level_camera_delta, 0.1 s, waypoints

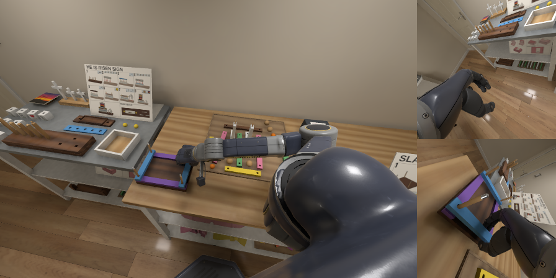R -89 579 404, 3 93 36, -98 -4 17, 30, tips 15 24 124, 24 68 125, 7 69 125, -10 41 60, -21 40 55. L -538 400 -20, 0 100 0, 70 0 -72, 32, tips 15 -23 124, 23 -70 125, 7 -70 125, -10 -40 66, -22 -39 59. Base. Head -34 46. Camera 621, 0 72 69, 100 0 0

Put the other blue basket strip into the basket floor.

R500487501501500500499t500500500i500501500m500500500r500501503l500499509 L500500500500500500501t500501500i500500500m500500500r500499499l501500499 B500500500 E503499
